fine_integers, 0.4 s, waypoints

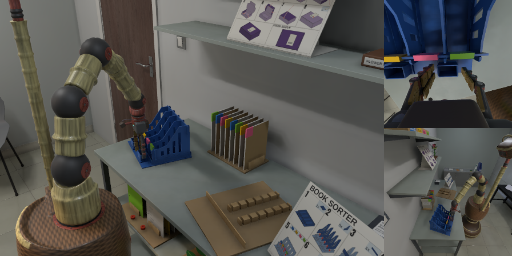R 403 404 54, 1 0 -100, -6 -100 0, 76. Base. Camera -27 -1064 917, 40 81 -44, 90 -44 -1
40325,40378,5415,-31382,929,-95,7596,0,0,0

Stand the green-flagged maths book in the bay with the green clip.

42509,39749,14185,-31381,923,-1041,3597,-1,-17,-1
